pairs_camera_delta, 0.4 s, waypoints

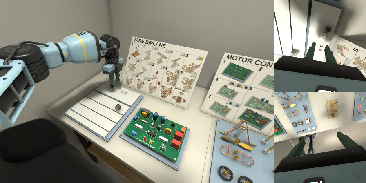R 491 136 97, 0 75 66, 85 34 -39, 110. L -122 -58 695, 1 75 66, 51 -57 65, 32. Base. Head 31 41. Camera 491, 0 -75 -66

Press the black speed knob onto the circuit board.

R: position x=+0 y=-1 z=+0 rotation rx=-0.1 ry=+0.0 rz=+0.0 | L: position x=-33 y=-6 z=+51 rotation rx=+0.2 ry=+0.1 rz=+0.5 | base forward=-1 left=+0 turn_left=+0.0
